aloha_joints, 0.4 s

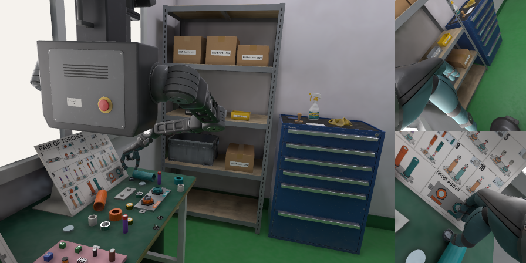R joints 63 15 -99 89 80 -41 -28, 385 124 73, 0 0 -100, -14 99 0, 37, tips 15 21 124, 24 72 126, 6 73 125, -10 40 66. L joints 62 -5 -7 73 19 -101 -18, 680 99 432, 0 1 -100, -82 58 0, 96, tips 15 12 123, 21 -106 124, 4 -106 125, -13 -107 122. Torso joints 398. Base. Camera -742 -505 563, 94 24 -22, 26 -97 4
[1.085, -0.083, -0.114, 1.282, 0.339, -1.761, -0.306, 1.00, 0.015, 0.012, 0.123, 0.021, -0.106, 0.124, 0.004, -0.106, 0.125, -0.013, -0.107, 0.122, 1.101, 0.260, -1.721, 1.547, 1.401, -0.711, -0.488, 0.38, 0.015, 0.021, 0.124, 0.024, 0.072, 0.126, 0.006, 0.073, 0.125, -0.010, 0.040, 0.066, 0.398, 0.000, 0.000, 0.000]

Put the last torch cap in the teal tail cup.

[1.084, -0.083, -0.113, 1.284, 0.339, -1.761, -0.305, 1.00, 0.015, 0.012, 0.123, 0.021, -0.106, 0.124, 0.004, -0.106, 0.125, -0.013, -0.107, 0.122, 1.071, 0.247, -1.726, 1.506, 1.398, -0.692, -0.518, 0.38, 0.015, 0.021, 0.124, 0.024, 0.072, 0.126, 0.006, 0.073, 0.125, -0.010, 0.040, 0.066, 0.398, 0.000, 0.000, 0.000]
